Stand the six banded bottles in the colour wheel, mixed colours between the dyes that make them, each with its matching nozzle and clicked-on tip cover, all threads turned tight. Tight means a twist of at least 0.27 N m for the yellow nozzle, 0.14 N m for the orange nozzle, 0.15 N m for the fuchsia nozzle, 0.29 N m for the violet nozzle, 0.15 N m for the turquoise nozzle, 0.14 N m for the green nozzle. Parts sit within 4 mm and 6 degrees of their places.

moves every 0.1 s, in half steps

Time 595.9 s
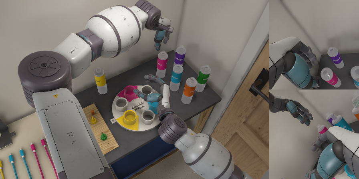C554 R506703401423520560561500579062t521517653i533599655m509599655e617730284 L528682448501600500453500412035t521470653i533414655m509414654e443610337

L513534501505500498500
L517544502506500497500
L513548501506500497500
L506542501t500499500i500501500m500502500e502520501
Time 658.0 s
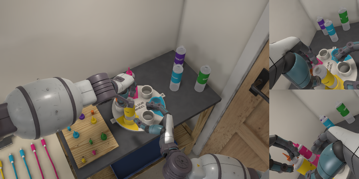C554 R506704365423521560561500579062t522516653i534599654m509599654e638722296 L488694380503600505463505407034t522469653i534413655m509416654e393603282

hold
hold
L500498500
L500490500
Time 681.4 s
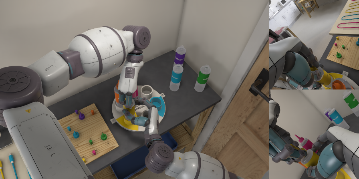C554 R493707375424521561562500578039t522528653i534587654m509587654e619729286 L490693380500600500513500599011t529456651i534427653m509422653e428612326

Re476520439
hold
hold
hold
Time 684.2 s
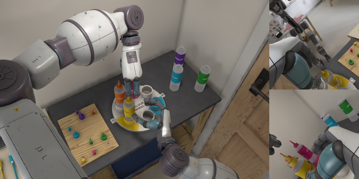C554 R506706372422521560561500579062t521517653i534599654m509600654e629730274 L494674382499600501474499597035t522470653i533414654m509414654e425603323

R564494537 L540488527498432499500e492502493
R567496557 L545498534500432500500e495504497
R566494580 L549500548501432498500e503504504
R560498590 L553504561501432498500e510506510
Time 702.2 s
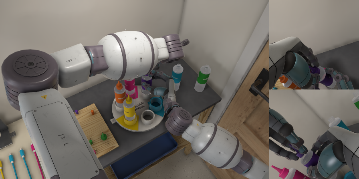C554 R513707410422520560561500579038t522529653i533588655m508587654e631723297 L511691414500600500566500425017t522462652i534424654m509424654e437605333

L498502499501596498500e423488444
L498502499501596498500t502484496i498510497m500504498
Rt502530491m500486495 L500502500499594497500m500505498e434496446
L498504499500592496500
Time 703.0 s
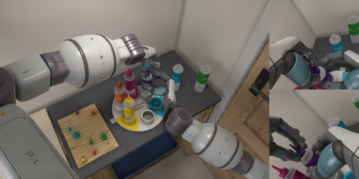C554 R513707410422520560561500579038t522529653i533588655m509587654e631723297 L510692414499600499455499410017t522462653i534424654m509425654e419599317

L499502502501556498500t502488497
L500502500499554497500e497520501
L499502502499554497500t501488497i498508498m500502499e500528504
L501502503501558498500
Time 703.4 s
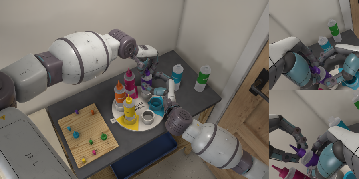C554 R513707410423520560561500579038t522529653i533588655m509587654e631723297 L510692414500600500425500434018t522462653i534424655m509425654e418603317

L502502501501560498500
L500502500500562500500t501489497
L499502502500572500500e529558530
L499502502500582500500
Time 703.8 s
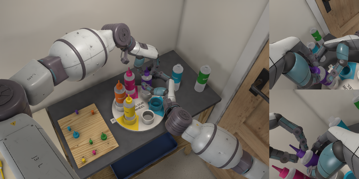C554 R513707410423521560561500579038t522529653i533588655m509587654e631723297 L510692415500600501403500475018t522462653i533423655m509424654e420615319

L502502501499590502500
L502502501499594502500e578532561
L502502501499594502500
L502502501499594502500e598508567
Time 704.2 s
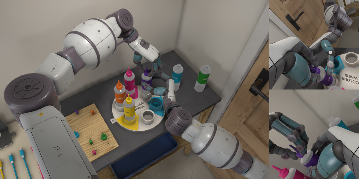C554 R513707410423520560561500579038t522529653i533588655m509587654e630723297 L510692415501600501407501538018t522462653i533423655m509424654e433623330

L502504501498594504500
L502502501500596504500e605496558
Rt501529491 L502504501500594504500
L500504500500594504500e593486542
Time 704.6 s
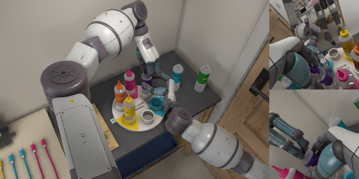C554 R513707410423520560561500579038t522529653i533588655m509587654e630723297 L511692415502600501450500586018t522462653i533423655m509425654e452623340

L500504500500582504500
L500502500500564504500t500490498i499508498m500501500
L498504499500538504500t500496499i500503499m500501500
Lt500501500i499500500m500500499
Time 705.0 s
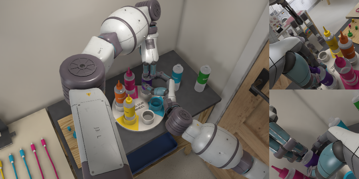C554 R513707410423520560561500579038t521529653i533588655m509587654e631723297 L511692414501600500486500599018t522462653i534423655m509424654e462622345

L497504501500504504500i500499500m500499500
Lt500501500m500499500
L499502502i500499500m500498500
Lt500502500i500498500m500497500
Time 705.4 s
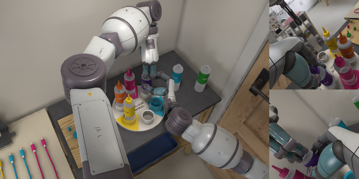C554 R513707410422520560561500579038t521529653i533588655m509587654e631723297 L511692414500600500486500599022t522464653i534421655m509423654e463622345

Lt500506500i499492500m500492500
Lt499507500i500492499
Lt499504500i500495500m500495501
Li500499500
Lt500499500i500501500
hold
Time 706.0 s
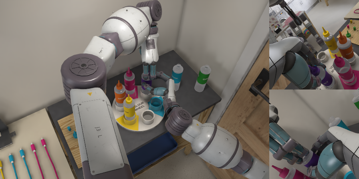C554 R513707410422520560561500579038t521529653i533587655m509587654e631723297 L511692414499600500486500599035t522470653i533414655m509415655e463622345

hold
L500500500500480500500
L498500499500456500500e469502490
L496502498500432500500
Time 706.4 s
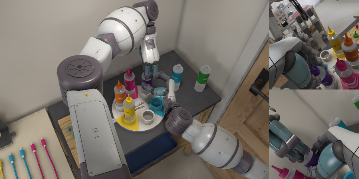C554 R513707410422520560561500579038t521529653i533587655m509587654e631723297 L511692414499600500468500595034t522469653i533415654m509415655e461622344

L496500498500416500500e423506469
L496500498500406500500
L496498498501402498500e399504451
L499498497499402497500
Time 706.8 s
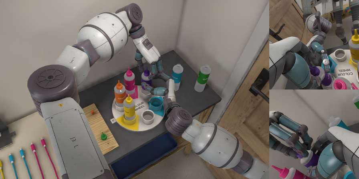C554 R513707410422520560561500579038t521529653i533587655m509587654e631723297 L511692414498600500417498556034t522469653i533415654m509415655e445623337

L499498497499404497500e400494436
L499500497501404498500
L501498498502404496500e412474436
L501500498502408496500
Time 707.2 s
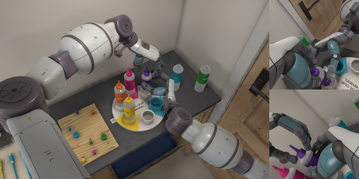C554 R513707410422520560561500579038t521529653i533587655m509587654e631723297 L511692414498600499400498493034t522469653i533415654m509415655e427620325

L501498498502414496500
L501498498501422498500e460446464
L503500499501430498500
L503500499503436499500e490426485
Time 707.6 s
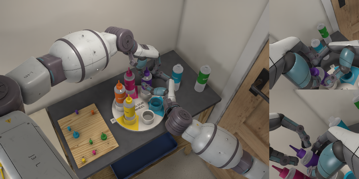C554 R513707410422520560561500579038t521529653i533587655m509587654e631723297 L511692414500600498418499443034t522469653i533415654m509415655e419610318

L503500499503442499500
L501498498501446498500
L500500500500448500500e504466497
L500502500500448500500e500504500
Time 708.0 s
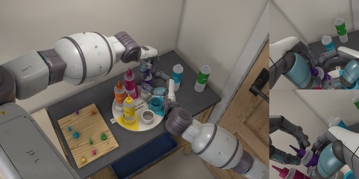C554 R513707410422520560561500579038t521529653i533587655m509587654e631723297 L511692414500600499445499417034t522469653i533415654m509415655e419598317

L502502501499444502500
L500500500499438502500
L501500503502432501500
L501500503502422501500
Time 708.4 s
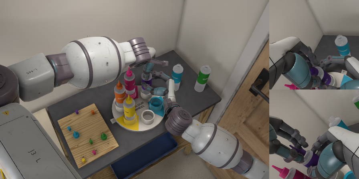C554 R513707410422520560561500579038t521529653i533587655m509587654e631723297 L511692414501600499486500401034t522469653i533415654m509415655e420600318

L501502503501412503500e542508539
L501500503498406504500
L501502503498404504500e571504557
L499502502498404504500e577506558
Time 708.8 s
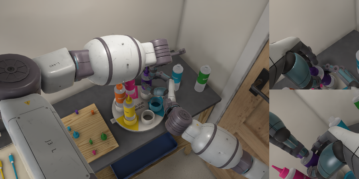C554 R513707410422520560561500579038t521529653i533587655m509587654e631723297 L511692414502600500549499413034t522469653i533415654m509415655e429602327

L499502502498404504500
L498500499498404504500e583512552
L500500500497406505500t500499500i500501500m500502500
L500500500497420505500t500495500i500505500m500505500
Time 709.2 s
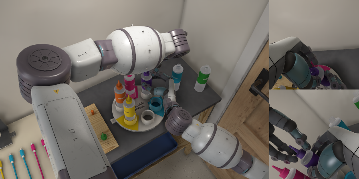C554 R513707410422520560561500579038t521529653i533587655m509587654e630723297 L511691415501600502592499461033t522469653i533415654m509416655e444605336

L501506498496440503500t500492500i500508500m500509500
L498502499497466501500t500491500i500510500m500505500
Lt500497500i500505500
Lt500501500i500499500m500502499
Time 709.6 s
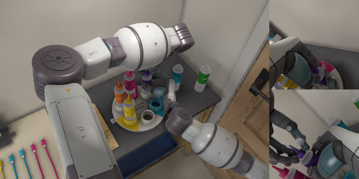C554 R513707410422520560561500579038t521529653i533587655m509587654e631723297 L511692415501600501598499481020t522463653i534424655m509421655e450609340

L500502500499504502500t501487496i499505498m500509496e504492502
L502502501499520502500t502475491i498511496m499514494e491486495
L503500499500542500500t503474491m499514494
L498500499500566500500t502475491i499511496m499515494e449478472
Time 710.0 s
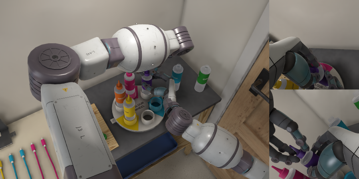C554 R513707411422520560561500579038t521529653i533587655m509587654e631723297 L511692415500600501593500462016t523460652i533425654m508422654e448607339

L498500499501584498500t502472489i498513495m500517493
L499500497501594498500t502468487i498514495m500518492e423480453
L499500497499596497500t502465486i497515495m499519492e418482446
Rt503530491 L501500498499598497500t502466486i498514495
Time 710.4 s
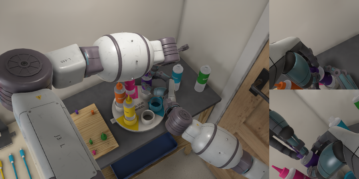C554 R513707410422520560561500579038t521529653i533587655m509587654e631723297 L511692414499600499551500414015t523460652i533426654m509423654e435603331

L501500498502598496500t502468487i498513495m499518492e424496442
L499500497502596496500t501471489i498512496m500517493
L498498499500594496500t501474490i498511496m500515493e445496451
L498500499500584496500t500475491i498510497m499515494e465482465
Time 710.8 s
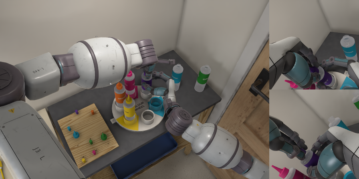C554 R513707410422520560561500579038t522529653i533587655m509587654e631723297 L511692414499600499488499401016t523460653i534426654m509423655e422602321

L500500500500574496500t500477492i498509497m499513495e479472475
L501500498500568496500t500478492i498508497
L500498500500560496500t500479493
L497500501499554497500t499480493i499507497m500512495
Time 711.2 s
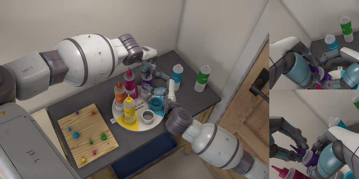C554 R513707410422520560561500579038t522529653i533587655m509587654e631723297 L511693414500600500446500416016t523460653i533426654m509423655e419598317

L497498501499552497500t499479493i499508497m500513495e496520500
L499500502498554499500t500478492e496532503
L500498500500556500500t500476491i498509497m499514494
L500498500501558498500e499564506
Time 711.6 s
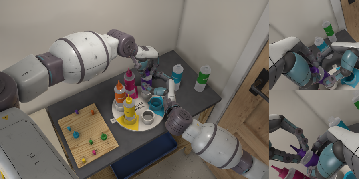C554 R513707410422520560561500579038t522529653i533587655m509587654e631723297 L511693414499600500418499442016t523460653i533426653m509423655e418605317

L498498499499562497500t500475491m499515494
L497500501498570499500t500474491i498510497
Rt501530491i499483495 L499502502499580502500e542556539
L499500502500588500500
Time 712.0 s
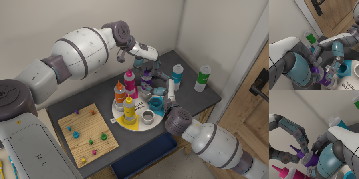C554 R513707410423521560561500579038t522529653i534587654m509587654e631723297 L510693414500600500401500489016t523460653i533426654m509423655e422618321

L499500502500592500500t500475491e573528558
L499502502499596502500
Rt501532490 L501500503498596504500t499477492i499509497m499514494e600506567
L501502503498596504500
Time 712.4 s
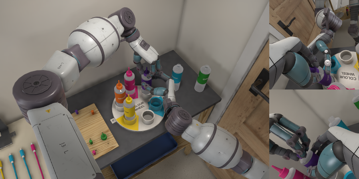C554 R513707410423521560561500579038t522529653i534587654m509587654e630723297 L510693414501600500415501552016t525461653i533426654m509423654e437623333

L500500504500596504500m499513495e605494558
L499500502500598504500t495478492m500511495
L499500502500596504500e595486543
L499502502500582504500
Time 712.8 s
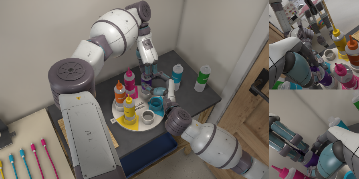C554 R513707410423520560562500579038t522528653i534587654m509586653e630723297 L510693414502600500464501593013t530459652i534424654m508426653e456623342

L498500504502564505500t489478492i498512496
L496500503502538505500t487478491i498513495
L497500501500518504500
Rt501531491i498485496m499488497 Lt484478491
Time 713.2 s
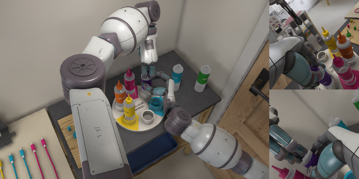C554 R513707410423520561562500578038t522528653i534586654m509586653e630723297 L510693415500600500486500599012t532458652i534424654m508427653e463622345

Lt484477490i498514495
Lt483476490m500509496
Rt501531491m499490497 L497500501502504501500
L497500501502510501500t482476490
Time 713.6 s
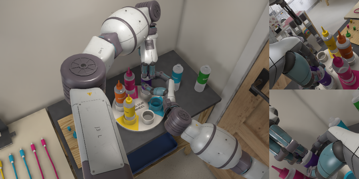C554 R513707410423520561562499578038t522527653i534586654m509586653e630723297 L510693415500600500486500599012t531458652i535424654m507427653e463622345

L497500501500518500500m501508497e511488504
Rt501530492i499487497 L500500500500526500500t482477491i497513496
L502500501502528501500
L500500500501524503500
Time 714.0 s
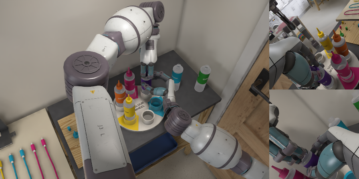C554 R513707410423520561562500578038t522527654i534586654m508585653e630723297 L510693415500600500501500600012t531458652i534423654m507427653e465620346

L497500501499518502500t482479491m501507497
Rt501531491m500492498 Lt482480492i498513496
Rt501530491 L500500500500506500500t483482493i498512496m501506498
L500500500
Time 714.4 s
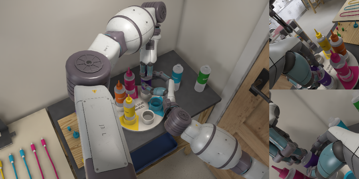C554 R513707410423520561562500578038t522527654i534586654m509585653e630723297 L510693415500600500506500600013t531458652i534423654m507427653e466620346

Li498511496
Rt501532491i498486497m500491498 Lt483483493i499511496m502505498
L499500502502508501500
L499500502500516500500
L500500500500524500500t483482493
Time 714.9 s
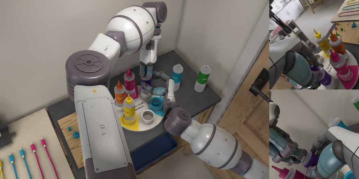C554 R513707410423520561562500578038t522527654i534586654m509585653e630723297 L510693415500600500510500600013t531459652i535424654m508427653e466620346

Rt500530491i499487497m499492498 L500502500500528500500
L500500500502526501500
L500500500502522501500
L503502499500514500500t483480492
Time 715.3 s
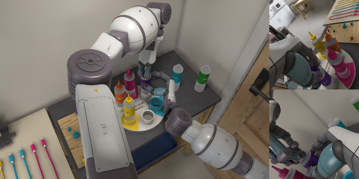C554 R514707410423520561562500578035t520529653i534585654m509584653e630723296 L510693415500600501525499597013t531459653i535424654m509427653e467619347

hold
hold
Rt502522495i498489498m500494499 Lt491484495i498508498m500504499
Rt501509498i499496499m500498499 Lt494494498i499503499m500501499
